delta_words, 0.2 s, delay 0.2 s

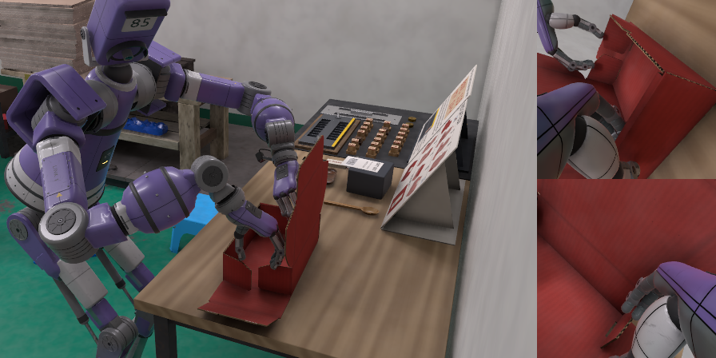R 2 679 1032, -1 100 0, 100 1 -9, 53, tips 15 13 124, 21 81 125, 4 80 124, -12 83 122. L 99 705 1256, 49 86 -17, 31 1 95, 16, tips 13 -31 124, 21 -62 124, 5 -63 125, -13 -65 121. Base. Camera 764, 2 43 90, 100 -4 0

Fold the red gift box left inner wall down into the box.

R down 3 tipaway 0 open 1t500500500i500500500m500502500r500500500 L left 6 up 35 away 5 tipaway 5 ccw 1 tipleft 15 open 4t502501500i500498501m499499500r500500500 B500500500
